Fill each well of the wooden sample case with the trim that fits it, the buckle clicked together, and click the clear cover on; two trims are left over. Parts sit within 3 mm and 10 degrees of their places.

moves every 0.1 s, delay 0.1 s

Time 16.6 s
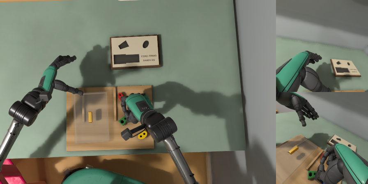C578 R494818301465593490467498594000t518538607i519552610m506544574r490540566l478539559e559795212 L454803329575563520526499403096t515512623i521394624m504394625r487393622l472396602e384798224

Rt499463517i496541515
Rt499460508i498541504
Rt499473500
Rt498486498i500511497
Ri500504499
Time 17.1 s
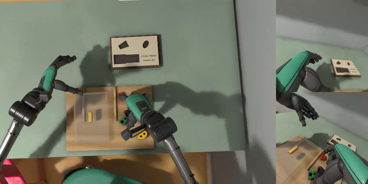C578 R494818301465593490467498594067t517491624i515603624m506544574r490540566l478539559e559795212 L454803329575563520526499403096t515512623i521394624m504394625r487393622l472396602e384798224

hold
hold
hold
R506501497498499505500t500509501i500496501
R512502494496499510500t500515502i500490502
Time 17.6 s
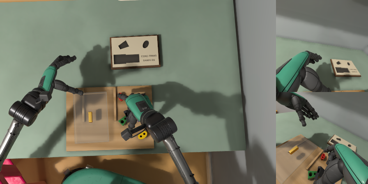C578 R494818301463592489467498594069t515490624i515604624m506544574r490540566l478539559e559795211 L454803329575563520526499403096t515512623i521394624m504394625r487393622l472396602e384798224

R516503493494499513500t500515501i500488501
R515502492494499513500t500512500i500487500
R514503492494499513500t500510500i500489500
R513503493495500512500t500505500i500495500
R508502496497500508500t500504500i500494500
